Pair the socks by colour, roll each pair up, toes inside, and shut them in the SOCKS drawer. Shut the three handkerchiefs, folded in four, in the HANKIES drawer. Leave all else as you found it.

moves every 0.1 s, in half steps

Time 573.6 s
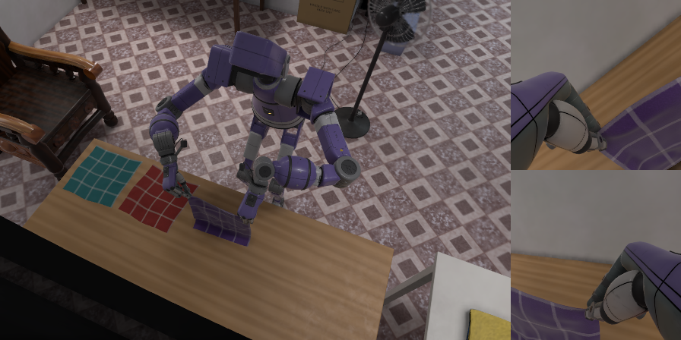C559 R446789397557576468467485407000t514541625i517552626m506545562r490544555e414788503 L501791374498599489542510590000t514460626i517449625m507455563r490456556e587758405

R515536535 L517534534
R515534535 L515532533
R516532532 L515532533
R516532532 L515534533
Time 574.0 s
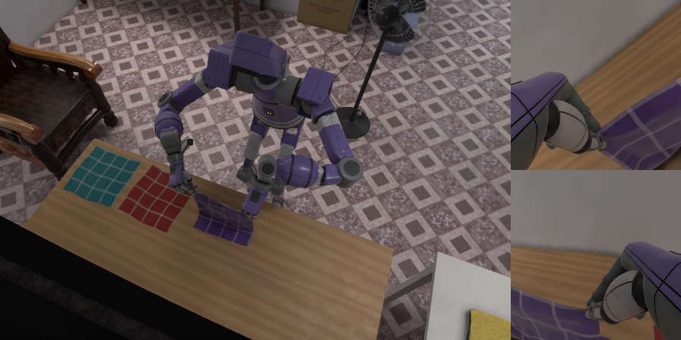C559 R449797405557576468467485407000t514541625i517552626m506545562r490544555e414790512 L504798382498599489542510590000t514460626i517449625m507455563r490456556e591761407

R515532533 L516532532
R515530533 L517530534
R515530535 L516530537e515508509
R518530536 L515532535
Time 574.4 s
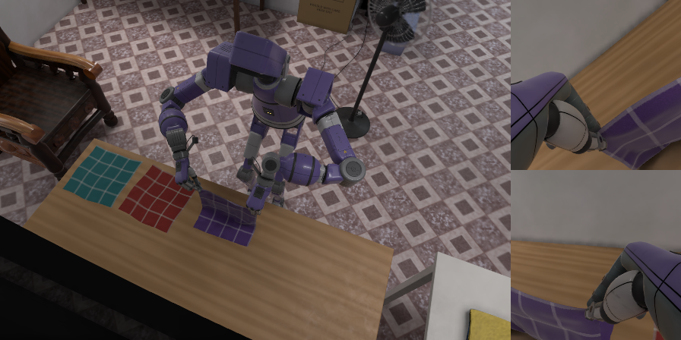C559 R453804412557576468467485407000t514541625i517552626m506545562r490544555e415792521 L508805389498599489542510590000t514460626i517449625m507455563r490456556e595765409

R517528534 L516528532
R513526529 L515524528
R510520522 L510518522
R507514516 L507514516
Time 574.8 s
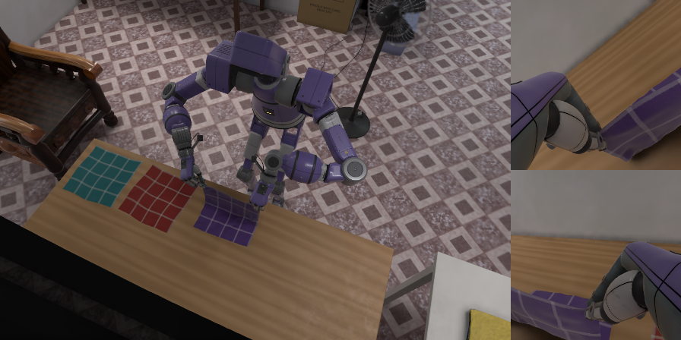C559 R456809419557576468467485407000t514541625i517552626m506545562r490544555e416792528 L511810396498599489542510590000t514460626i517449625m507455563r490456556e597767411

R504506509 L504506509
hold
hold
hold
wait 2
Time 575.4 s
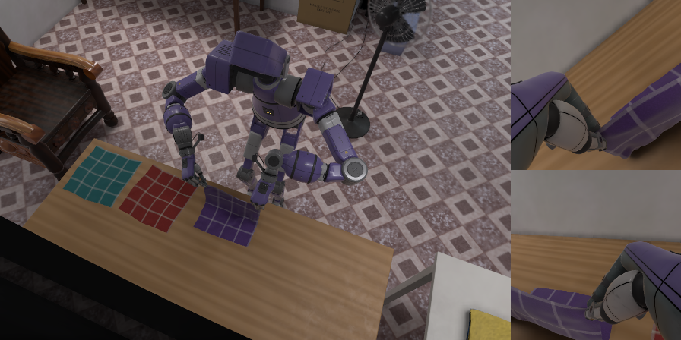C559 R456810420557576468467485407000t514541625i517552626m506545562r490544555e416792529 L511811397498599490542510590000t514460626i517449625m507455563r490456556e598768412

R497500493504498498500 L498502495502498499500
R495502485508498499500 L494502487505496498500
R492504477510498498500 L493504479507496497500
R489504470514498498500 L490504474510494498500
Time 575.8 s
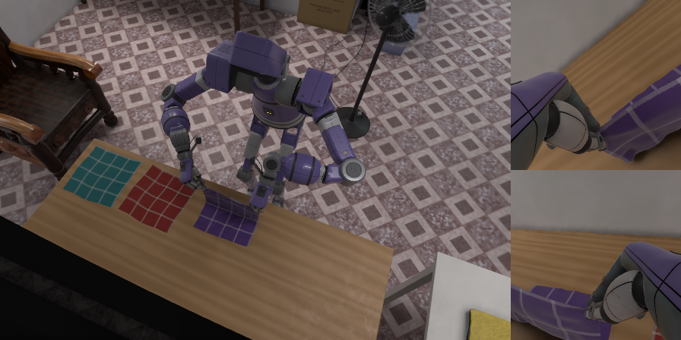C559 R455811416558577474468492406000t514541625i517552626m506545562r490544555e415792525 L510812394500600494540505592000t514460626i517449625m507455563r490456556e596768411

R487506466518498496500 L489506470514494498500
R486510464518496496500 L488508468514494498500
R486512463519496498500 L488512468514492496500
R486512463519498498500 L488514468515494495500e475494489
